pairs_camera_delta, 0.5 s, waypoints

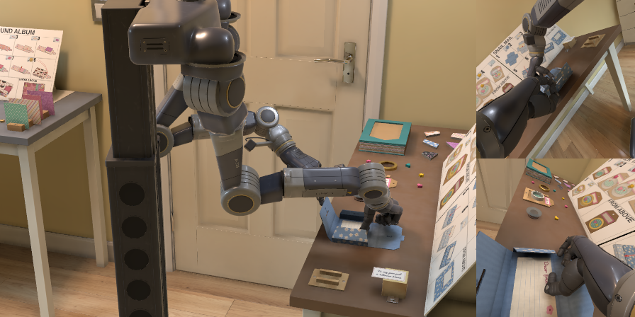R 344 178 1793, -13 83 55, 68 -33 66, 24, tips 18 20 106, 17 74 107, 6 44 74, -10 40 66, -22 39 60. L 180 107 1844, 18 96 22, -70 -3 72, 0, tips 32 -78 94, 29 -111 121, 5 -40 64, -10 -38 58, -22 -38 54. Base. Camera 857, -1 -92 -38

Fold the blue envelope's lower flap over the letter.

R: position x=-2 y=+6 z=+2 rotation rx=+0.2 ry=+0.1 rz=-0.1 thumb thumb_x=-1 thumb_y=+0 thumb_z=+2 index index_x=+0 index_y=+0 index_z=+0 middle middle_x=+0 middle_y=+0 middle_z=+0 ring ring_x=+0 ring_y=+0 ring_z=+0 little little_x=+1 little_y=+0 little_z=-1 | L: position x=+34 y=+4 z=-9 rotation rx=-0.4 ry=+0.1 rz=+0.6 grip=+1 thumb thumb_x=+0 thumb_y=+0 thumb_z=+0 index index_x=+0 index_y=+0 index_z=-1 middle middle_x=+0 middle_y=+0 middle_z=+0 ring ring_x=+0 ring_y=+0 ring_z=+0 little little_x=+0 little_y=+0 little_z=+0 | base forward=+0 left=+0 turn_left=+0.0
